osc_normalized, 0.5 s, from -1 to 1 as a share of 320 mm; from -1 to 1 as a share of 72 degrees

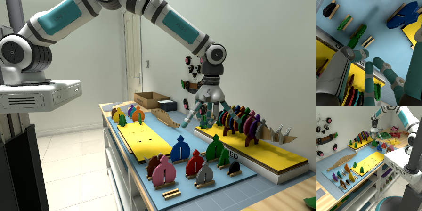R 698 -72 155, -2 2 -100, -13 99 2, 13, tips 0 -14 146, 113 -37 129, 8 12 147, -9 12 147, -112 -36 130. Base. Camera 435 -670 371, 12 97 -22, 99 -13 -1

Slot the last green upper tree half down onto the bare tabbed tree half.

[0.121, -0.200, -0.135, -0.011, -0.008, 0.111, 0.83, 0.000, 0.000, 0.000, 0.000, 0.000, 0.000, 0.000, 0.000, 0.000, 0.000, 0.000, 0.000, 0.000, 0.000, 0.000, 0.000, 0.000, 0.000]
